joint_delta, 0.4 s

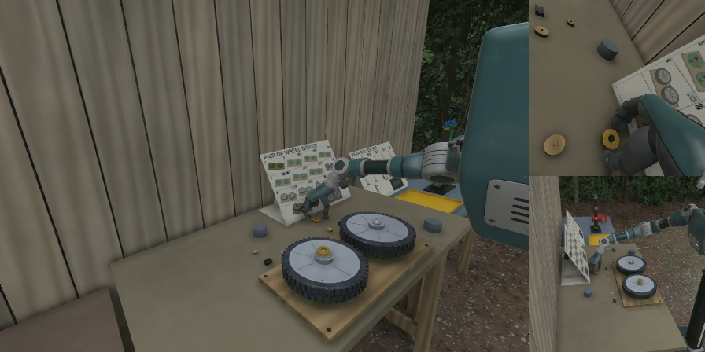R joints 46 36 -46 51 85 -53 -54, 652 -264 22, 0 0 -100, 70 71 0, 40, tips 15 19 124, 24 75 125, 6 74 125, -10 41 65, -21 40 59. Torso joints 777. Base. Camera 23 437 501, 77 -56 -31, -60 -80 -5

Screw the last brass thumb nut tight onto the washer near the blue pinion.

R497492502485502506486487t500506500i500493500m500492500r500500499l500500500 B500500500
